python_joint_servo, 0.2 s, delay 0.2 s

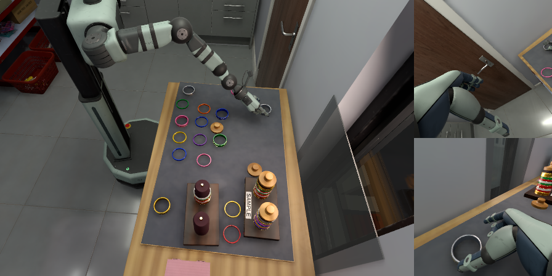R joints 101 -7 -15 69 23 10 104, 703 -343 53, 73 9 -68, 13 -99 1, 58, tips 13 -8 104, 13 87 104, 5 37 62, -8 34 56. L joints 154 2 64 78 72 -31 -16, 499 9 432, 0 0 -100, -100 0 0, 81, tips 13 10 103, 18 -89 104, 3 -89 105, -11 -90 102. Torso joints 762. Base. Camera 312 -1023 893, 11 55 -83, 98 -18 1
right.servo_j([1.765, -0.116, -0.262, 1.197, 0.409, 0.167, 1.809])
right.gripper.move(0.058)
right.move_thumb(0.013, -0.008, 0.104)
right.move_index(0.013, 0.087, 0.104)
right.move_middle(0.005, 0.037, 0.062)
right.move_ring(-0.008, 0.034, 0.056)
left.servo_j([2.682, 0.040, 1.122, 1.359, 1.252, -0.540, -0.272])
left.gripper.move(0.081)
left.move_thumb(0.013, 0.010, 0.103)
left.move_index(0.018, -0.089, 0.104)
left.move_middle(0.003, -0.089, 0.105)
left.move_ring(-0.011, -0.090, 0.102)
torso.move(0.762)
base.move(0.000, 0.000, 0.000)

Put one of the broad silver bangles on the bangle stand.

right.servo_j([1.724, -0.126, -0.253, 1.114, 0.432, 0.118, 1.804])
right.move_thumb(0.012, -0.009, 0.104)
